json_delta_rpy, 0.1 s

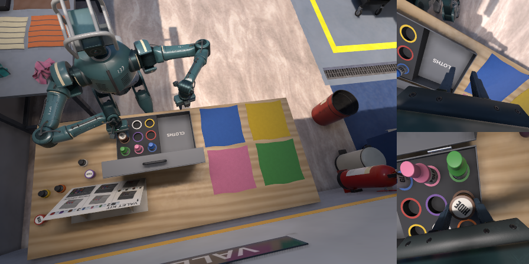R 366 -75 100, 26 -4 -97, -17 -99 0, 50. L 365 319 205, 2 -1 -100, 1 100 -1, 36. Base. Camera 829 85 1287, -25 22 -94, 41 91 10

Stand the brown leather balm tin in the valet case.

{"right": {"position": {"x": 0.3, "y": -1.1, "z": -6.8}, "grip": 0.41}}
